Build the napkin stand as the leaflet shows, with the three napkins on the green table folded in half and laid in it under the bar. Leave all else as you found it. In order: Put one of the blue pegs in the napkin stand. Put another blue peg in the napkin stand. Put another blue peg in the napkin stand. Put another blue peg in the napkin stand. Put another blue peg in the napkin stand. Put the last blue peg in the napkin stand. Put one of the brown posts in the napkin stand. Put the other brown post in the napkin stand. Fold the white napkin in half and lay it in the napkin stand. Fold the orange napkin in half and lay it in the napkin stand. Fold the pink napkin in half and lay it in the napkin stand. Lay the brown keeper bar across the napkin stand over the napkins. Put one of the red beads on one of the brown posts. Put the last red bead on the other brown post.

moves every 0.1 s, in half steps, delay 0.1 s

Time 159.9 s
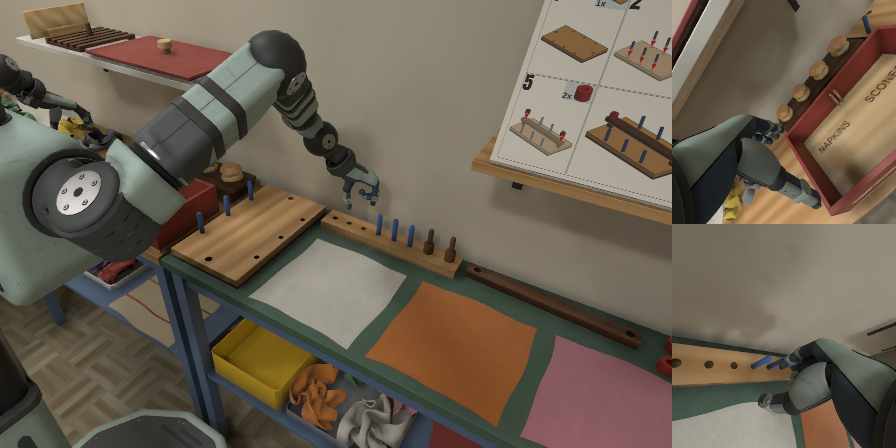C536 R517642468500600500597500525036t513507606i515574607m504537576r492534555e479548412 L339621515500600500445500417081t513510603i518411604m503411605r489410602e350522469

Ri503511498m501543521
Ri503507498m500531505
Rm500515500
hold
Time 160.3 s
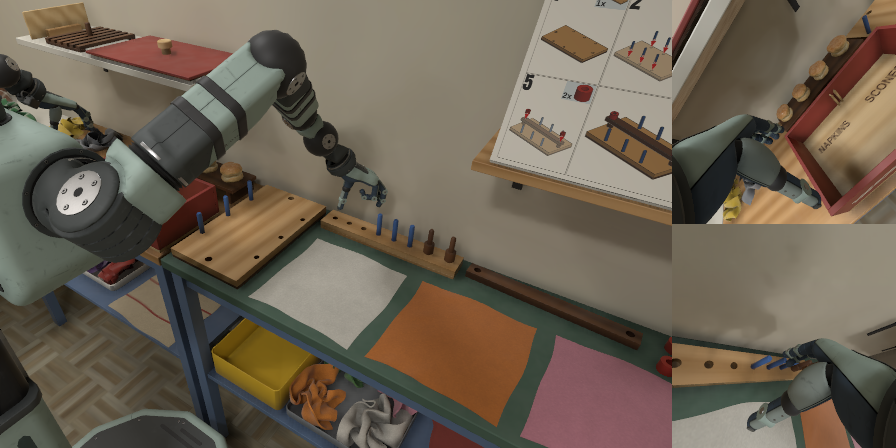C536 R517642468500600500597500525080t513490603i519588605m505585605r492534555e479548412 L339621515500600500445500417081t513510603i518411604m503411605r489410602e350522469

Ri501499500m500499500
R504500499t500504501i500496500m500493500
R508502500500502500500t500507501i500493500m500490500
R511502500t500510501i500493499m500489500
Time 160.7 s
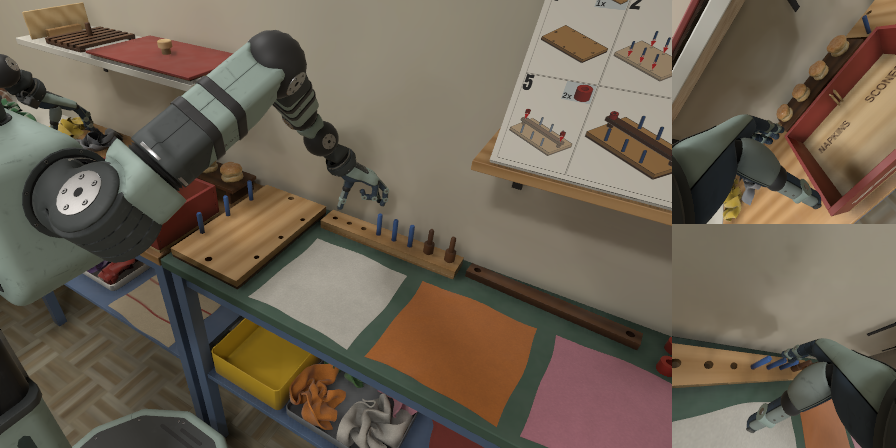C536 R518642469500600500597500525079t513492604i520582606m505584605r492534555e479549412 L338621515500600500445500417081t513510603i518411604m503411605r489410602e350522469

R514504503500502500500t500510500i500494499m500489500
R517506503500504500500t500511500i500494499m500489500
R518506504t500511500i500492500m500489500
R521504504501502499500t500511500i500490500m500489500
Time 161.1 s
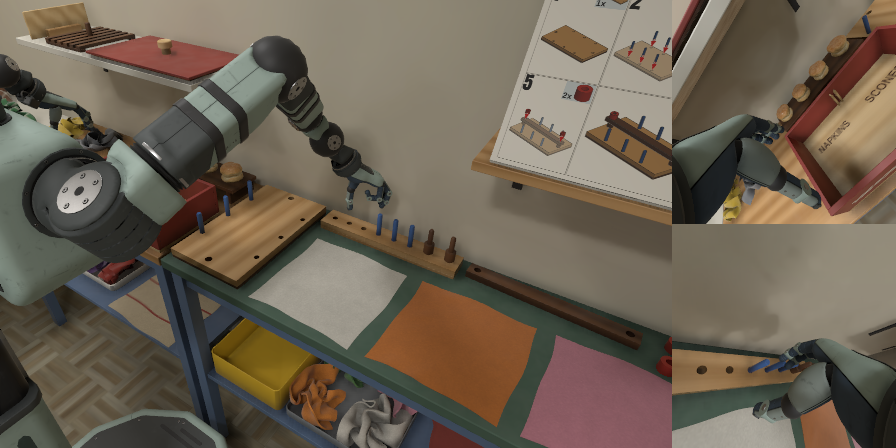C536 R521643470500600499597500523055t513505604i520574605m505571605r492534555e480551414 L339621515500600500445500417081t513510603i518411604m503411605r489410602e350522469

R521506504500504500500t500511500i500489500m500495500
R521508504500504500500t500504500i500495500m500495500
R520510506t500503500i500495500
R516514507t500503500
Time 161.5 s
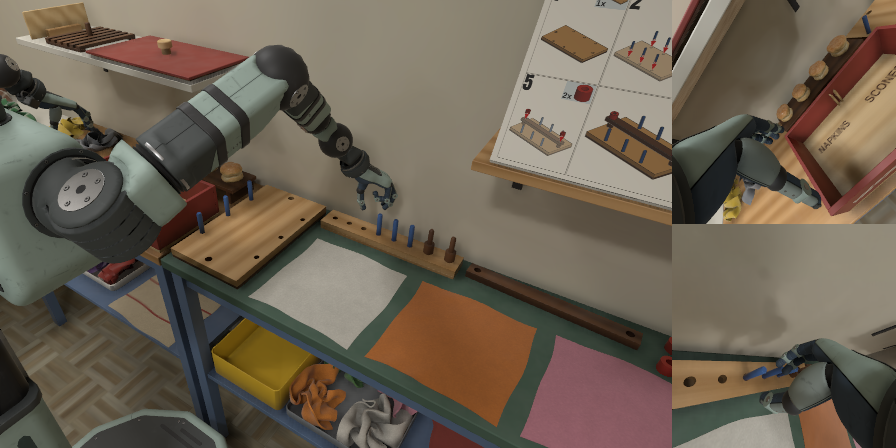C536 R526645471500600500598500521035t513515605i520564605m505562605r492534555e480555416 L339621515500600500445500417081t513510603i518411604m503411605r489410602e350522469

R510518507
R506520506t500499500
R506522503500502500500t500501500m500501500
R504522501m501500500
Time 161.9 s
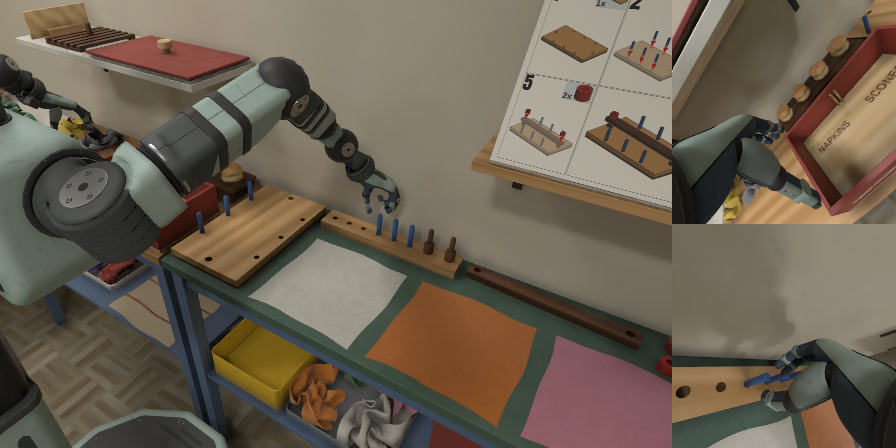C536 R528650473500600500598500521032t513516605i520561605m505561605r492534555e480560418 L339621515500600500445500417081t513510603i518411604m503411605r489410602e350522469

R503524500
R501522499
R500520497
R499518499
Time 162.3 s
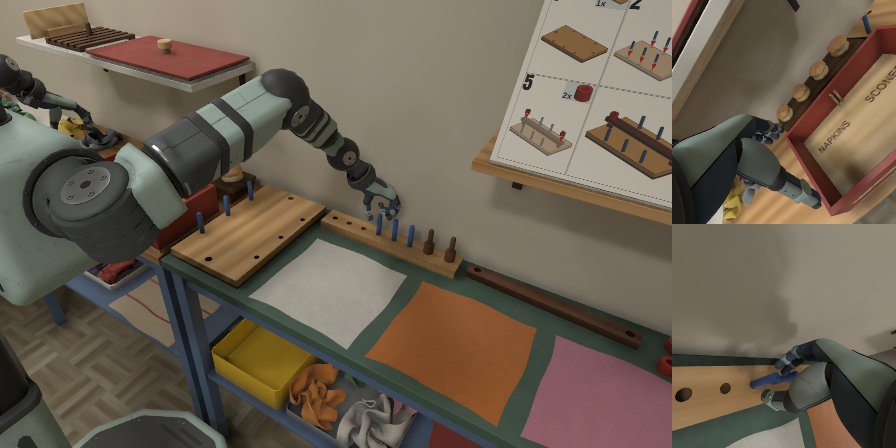C536 R529655474500600499598500520030t513517605i520561605m506561605r492534555e480564419 L339621515500600500445500417081t513510603i518411604m503411605r489410602e350522469

R499516499
R500510497
R500508497
hold
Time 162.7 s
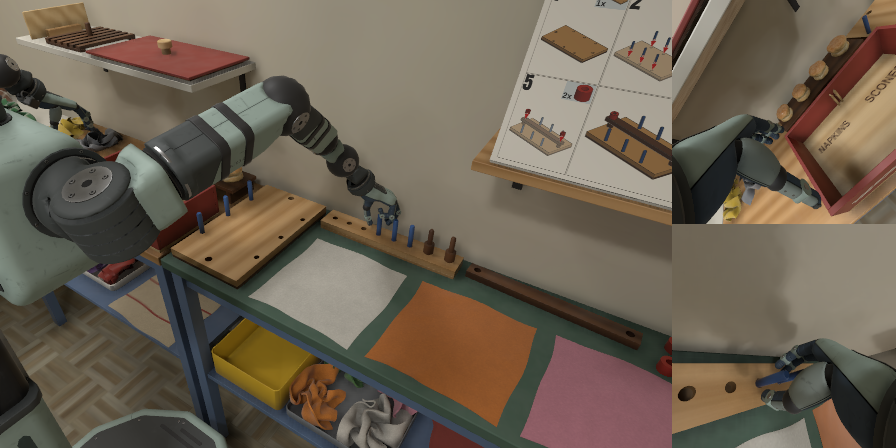C536 R529658474500600500598500520030t513517605i520561605m506561605r492534555e480567420 L339621515500600500445500417081t513510603i518411604m503411605r489410602e350522469

hold
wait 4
R497500497
hold
hold
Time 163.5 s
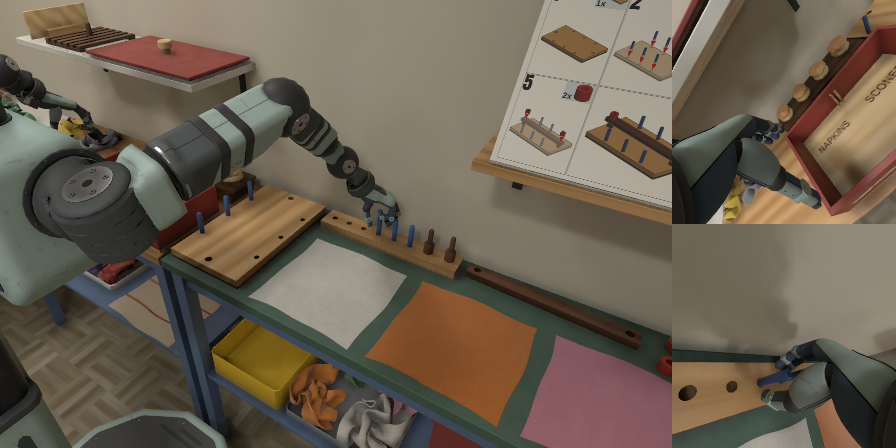C536 R529659474500600500598500520030t513517605i520561605m506561605r492534555e480567420 L339621515500600500445500417081t513510603i518411604m503411605r489410602e350522469

R500498497t500501500i500499500
Rt500504500i500495500m500496500
Rt500505500i500495500m500495500
Rt500505500i500494500m500495500
Rt500505500i500494500m500495500
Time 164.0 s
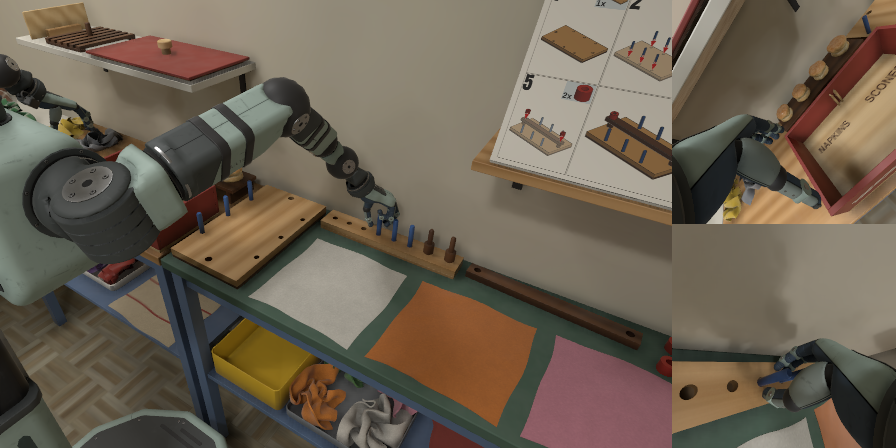C536 R529659474500600500598500520021t513522605i520556606m506556605r492534555e480567420 L339621515500600500445500417081t513510603i518411604m503411605r489410602e350522469

Rt500504500i500494500m500495500
Rt499504500i500494500m500495500
Rt499505500i500494500m500495500
Rt500505500i500494500m500495500
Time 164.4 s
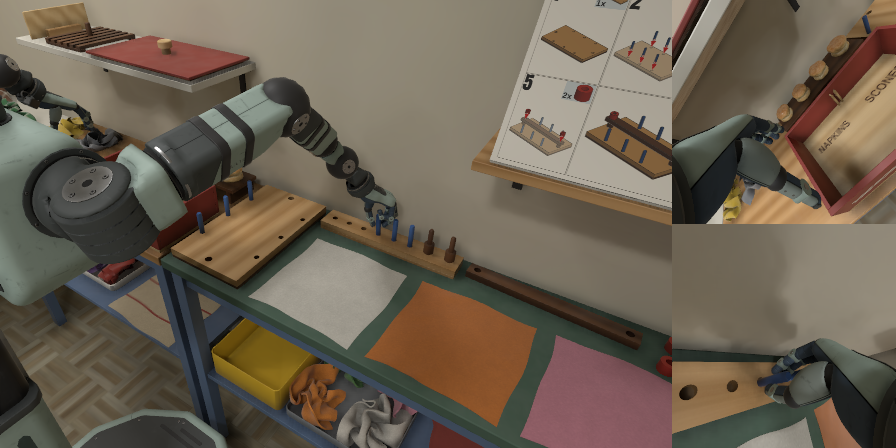C536 R529659474500600500598500520010t512527605i520549606m506550605r492534555e480567420 L339621515500600500445500417081t513510603i518411604m503411605r489410602e350522469

Rt500505500i500494500m500495500
Rt501500500i500499499m500495500
Rm499494500
Rt501509498i499494498m499498499
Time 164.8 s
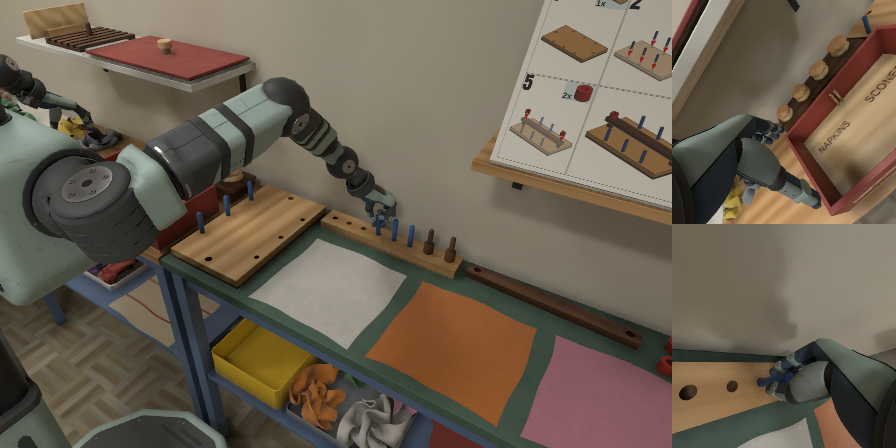C536 R529659474500600500598500520007t512526605i520547606m506545606r492534555e480567420 L339621515500600500445500417081t513510603i518411604m503411605r489410602e350522469

Rt501517494i498491497m499497497r500500498
Rt501518494i498490497m500497497
Rt502515495m500496497r500500497
Ri497489496m500495497
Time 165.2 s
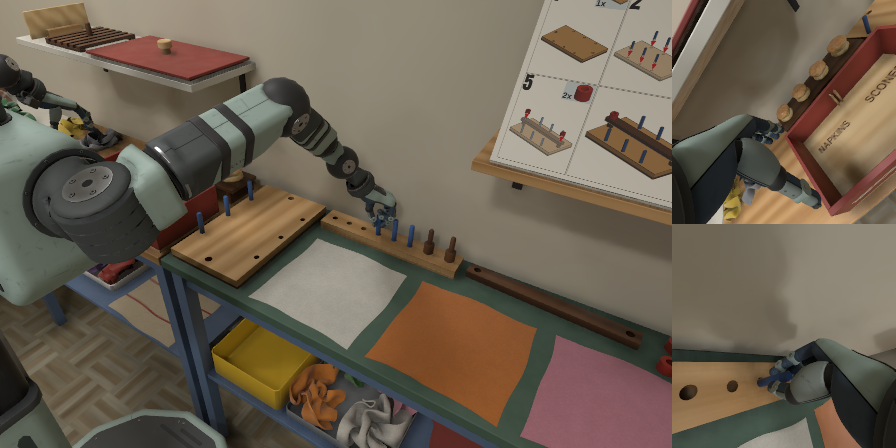C536 R529659474500600500598500520003t512530604i521546606m505545605r492534553e480567420 L339621515500600500445500417081t513510603i518411604m503411605r489410602e350522469

Rr500500498
Rr500500498
hold
R500494497r500500498
